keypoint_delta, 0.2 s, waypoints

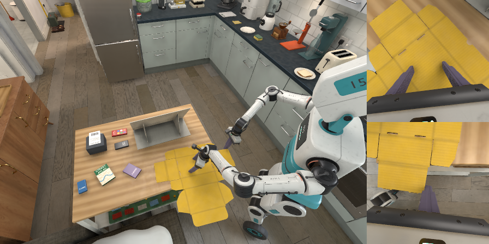R 347 1154 730, -21 97 -12, -22 7 97, 0. L 91 1135 578, -34 93 11, 30 0 95, 89. Base. Camera 1913, 2 76 65, 100 -2 0

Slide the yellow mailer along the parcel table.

R525500500498501501501501502 L531505522514500507493500505 B500500500
